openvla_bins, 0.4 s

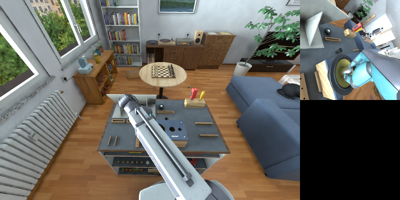R -20 134 785, 13 85 50, 86 -35 37, 0, tips 16 34 121, 16 66 122, 7 33 70, -8 28 64, -17 31 57. Base. Camera 879, 0 -73 -69

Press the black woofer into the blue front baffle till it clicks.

187 144 129 127 149 147 1 128 128 128 128 128 128 128 128 128 128 128 128 128 128 128 128 128 128
